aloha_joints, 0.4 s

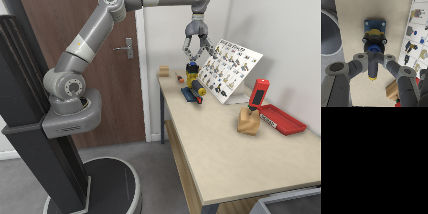R joints -40 44 -59 62 0 112 -38, 688 119 1048, -1 0 -100, 99 -13 -1, 0, tips 0 -12 176, 30 116 164, 0 7 178, -30 111 167. Torso joints 638. Base. Camera 273 -681 1295, 22 81 -54, 96 -27 -1
[-0.701, 0.772, -1.027, 1.085, -0.001, 1.948, -0.664, 0.00, 0.000, -0.012, 0.176, 0.030, 0.116, 0.164, 0.000, 0.007, 0.178, -0.030, 0.111, 0.167, 0.638, 0.000, 0.000, 0.000]

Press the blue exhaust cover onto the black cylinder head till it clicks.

[-0.706, 0.781, -1.023, 1.107, 0.022, 1.913, -0.652, 0.00, 0.000, -0.009, 0.174, 0.030, 0.117, 0.164, 0.000, 0.001, 0.176, -0.030, 0.111, 0.168, 0.638, 0.000, 0.000, 0.000]
